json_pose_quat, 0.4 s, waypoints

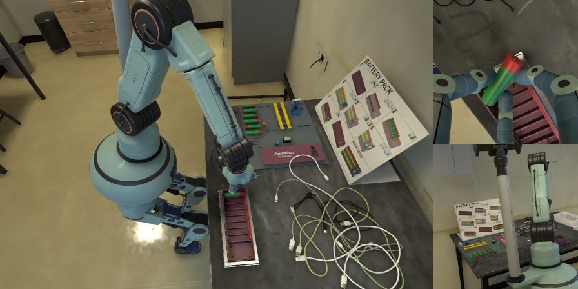R 285 -174 90, 9 22 -97, 49 -86 -16, 23, tips 0 -21 146, 16 9 146, -17 9 146. Base. Camera 213 -659 880, 1 64 -77, 100 -6 -5
{"arm": {"position": [0.285, -0.174, 0.090], "rotation": [0.099, -0.962, -0.246, -0.071], "gripper": 0.023, "thumb": [0.000, -0.021, 0.146], "index": [0.016, 0.009, 0.146], "middle": [-0.017, 0.009, 0.146]}, "base": [0.000, 0.000, 0.000]}

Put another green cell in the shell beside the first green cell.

{"arm": {"position": [0.268, -0.218, 0.065], "rotation": [0.129, -0.990, -0.017, -0.052], "gripper": 0.009, "thumb": [0.000, -0.016, 0.144], "index": [0.015, 0.005, 0.145], "middle": [-0.015, 0.006, 0.144]}}
